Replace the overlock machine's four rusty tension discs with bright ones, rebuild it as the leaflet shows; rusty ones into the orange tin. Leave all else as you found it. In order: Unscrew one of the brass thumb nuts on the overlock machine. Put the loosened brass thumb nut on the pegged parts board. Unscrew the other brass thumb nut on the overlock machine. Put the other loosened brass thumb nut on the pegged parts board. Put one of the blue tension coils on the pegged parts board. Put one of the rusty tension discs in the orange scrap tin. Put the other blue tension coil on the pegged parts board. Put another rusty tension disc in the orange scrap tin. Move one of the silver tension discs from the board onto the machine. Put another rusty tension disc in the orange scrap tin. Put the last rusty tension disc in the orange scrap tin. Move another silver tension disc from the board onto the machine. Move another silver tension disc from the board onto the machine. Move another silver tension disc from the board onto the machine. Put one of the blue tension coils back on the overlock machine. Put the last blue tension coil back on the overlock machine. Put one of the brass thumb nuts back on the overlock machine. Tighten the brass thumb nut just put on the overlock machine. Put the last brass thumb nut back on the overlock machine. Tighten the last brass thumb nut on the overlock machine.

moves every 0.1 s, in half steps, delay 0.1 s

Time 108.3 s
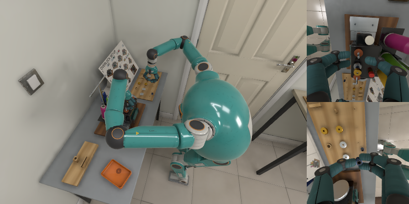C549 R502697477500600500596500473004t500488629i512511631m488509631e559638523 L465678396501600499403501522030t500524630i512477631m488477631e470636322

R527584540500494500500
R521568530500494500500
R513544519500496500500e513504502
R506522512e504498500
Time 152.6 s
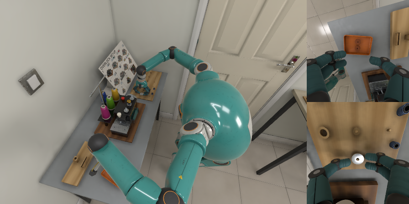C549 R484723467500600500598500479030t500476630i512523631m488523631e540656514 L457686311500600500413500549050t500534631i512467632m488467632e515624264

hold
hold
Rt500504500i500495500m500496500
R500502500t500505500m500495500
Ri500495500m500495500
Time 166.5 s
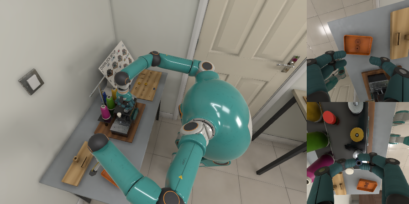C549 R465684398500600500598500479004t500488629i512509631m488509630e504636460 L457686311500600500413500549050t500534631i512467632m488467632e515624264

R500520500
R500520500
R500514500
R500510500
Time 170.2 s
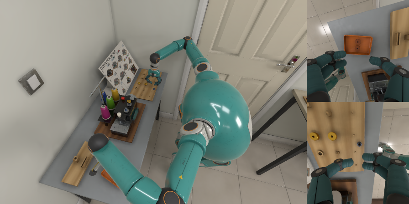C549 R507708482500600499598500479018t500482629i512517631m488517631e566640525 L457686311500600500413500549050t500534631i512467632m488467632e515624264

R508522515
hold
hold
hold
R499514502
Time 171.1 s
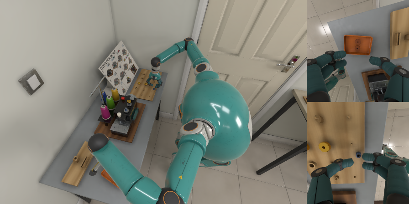C549 R508718485500600499597500478018t500482629i512517631m488517631e569644526 L457686311500600500413500549050t500534631i512467632m488467632e515624264

R500524500
R499514502
R501510498
R501504498
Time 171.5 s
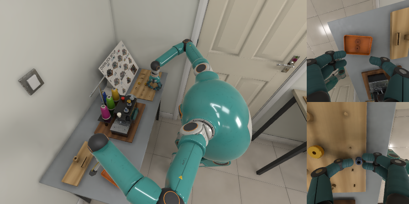C549 R508725485500600500597500477018t500482629i512517631m488517631e567646526 L457686311500600500413500549050t500534631i512467632m488467632e515625264

R500502500
hold
hold
Rt500505500i500496500m500496500
Rt500506500i500495500m500495500
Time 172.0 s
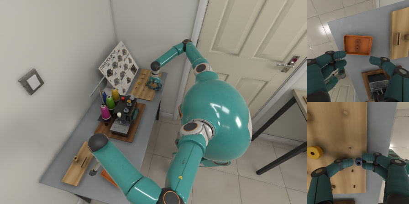C549 R508725485500600500597500477017t500482629i512517631m488517631e567646526 L457686311500600500413500549050t500534631i512467632m488467632e515625264

Ri500495500m500495500
Rt500504500i500495500m500495500
Ri500495500m500495500
Rt500498500i500499500m500499500
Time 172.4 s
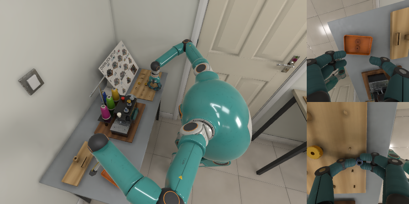C549 R508725485500600500597500478006t500488630i512511631m488511631e567646526 L457686311500600500413500549050t500534631i512467632m488467632e515625264

Rt500501498i500498498m500498498
R498500499t500504496i500497497m500497497
R498496499t500506496i500496497m500496497
R500490500
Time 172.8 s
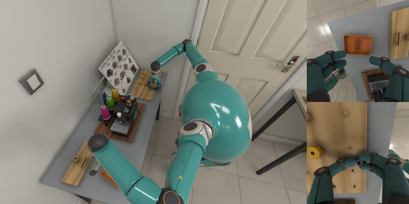C549 R508725485500600500597500478005t500488628i512510630m488510630e567646526 L457686311500600500413500549050t500534631i512467632m488467632e515625264

R502482501t500505498i500496498m500496498
R500476500
R500470500
R498464499
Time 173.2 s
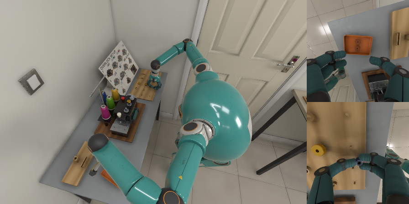C549 R508721485500600500597500478005t500488628i512510630m488510630e568644526 L457686311500600500413500549050t500534631i512467632m488467632e515625264

R495450493
R492438485500502500500
R483424472500506500500
R474414461501508498500
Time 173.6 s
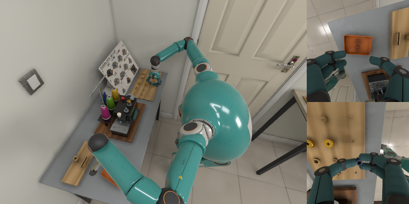C549 R507711483500600500597500477005t500488628i512510630m488510630e568641526 L457686311500600500413500549050t500534631i512467632m488467632e515625264

R471408455501506498500
R468410451500506500500e444480482
R464418445500508500500e434478475
R458430435500508500500e424482468
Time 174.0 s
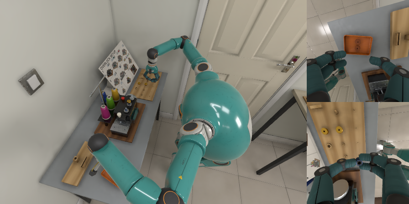C549 R501691474500600501596500472005t500488628i512510630m488510630e558637522 L457686311500600500413500549050t500534631i512467632m488467632e515624264

R452444426500506500500
R448456419500506500500
R445468416500506500500
R444478413500506500500
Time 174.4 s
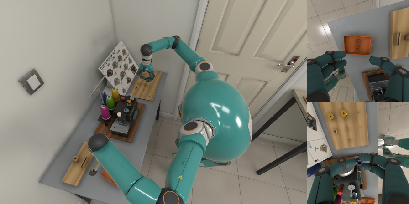C549 R491678458500600501594500467005t500488628i512510630m488510630e539634513 L457686311500600500413500549050t500534631i512467632m488467632e515624264

R443488410500508500500e422488427
R443494410500508500500
R444498413499506502500
R446502418499506502500
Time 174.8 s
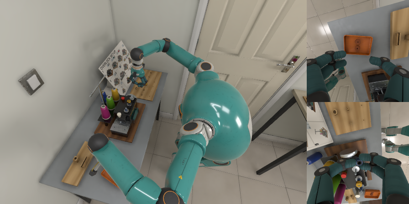C549 R477675436501600501592499461005t500488628i512510630m488510630e518633492 L457686311500600500413500549050t500534631i512467632m488467632e515624264

R458502435501506503500
R471502455501504503500
R486500478
R496500494
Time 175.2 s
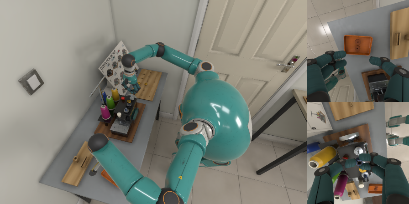C549 R470675424501600501591500458005t500488628i512510630m488510630e512633482 L457686311500600500413500549050t500534631i512467632m488467632e515624264

hold
hold
R503508504
R505518507
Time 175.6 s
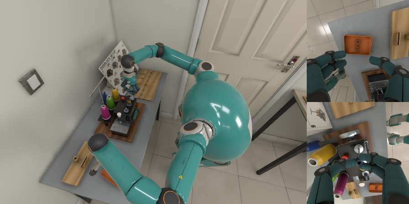C549 R469675423500600501591500458005t500488628i512510630m488510630e512633482 L457686311500600500413500549050t500534631i512467632m488467632e515624264

R505524507
R505522504
R501520503498498499500
R501518503
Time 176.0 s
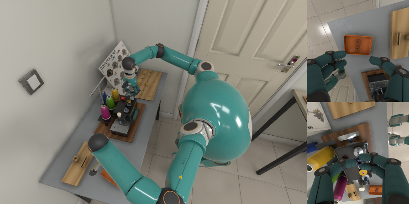C549 R470679424500600501591500458005t500488628i512510630m488510630e513635484 L457686311500600500413500549050t500534631i512467632m488467632e515624264

R500518500e501504503
R500516500e501504503
R500518500e501506503
R500520500
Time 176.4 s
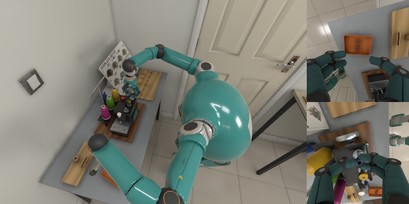C549 R470683424500600500591500459005t500488628i512510630m488510630e513637485 L457686311500600500413500549050t500534631i512467632m488467632e515624264

R500520500
R500522500
R500516500499500502500
R500510500
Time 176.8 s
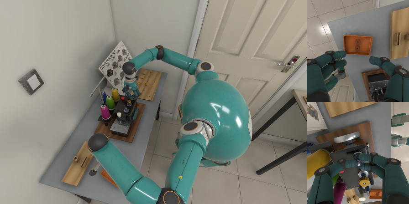C549 R470688424500600500591500459005t500488628i512510630m488510630e513640485 L457686311500600500413500549050t500534631i512467632m488467632e515624264

hold
hold
Rt500503499
Rt500501500i500499500m500499500
Rt500499500i500501500m500501500
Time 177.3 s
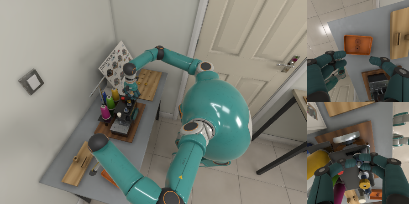C549 R470689424499600500591500459005t500488629i512510630m488510630e513640485 L457686311500600500413500549050t500534631i512467632m488467632e515624264

R500500500t500498500i500502500m500502500
R500494500t500497500i500504500m500504500
R500484500t500496500i500505500m500505500
R500468500
